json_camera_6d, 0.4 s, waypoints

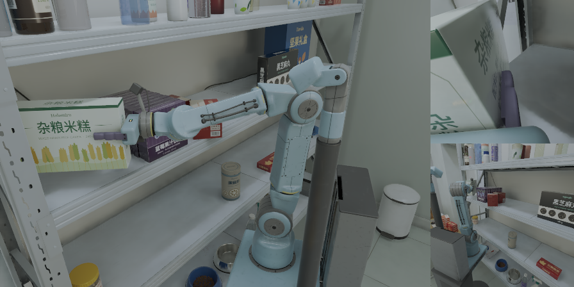R -278 -45 792, -100 4 -7, -8 -43 90, 58. Base. Camera 869, -2 -90 -43
{"arm": {"position": [-0.278, -0.045, 0.792], "rotation": [-0.004, -0.904, -0.427, -0.076, -0.426, 0.902], "gripper": 0.058}, "base": [0.000, 0.000, 0.000]}

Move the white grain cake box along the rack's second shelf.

{"arm": {"position": [-0.200, -0.095, 0.766], "rotation": [-0.010, -0.904, -0.427, -0.140, -0.421, 0.896], "gripper": 0.052}, "base": [0.000, 0.000, 0.000]}
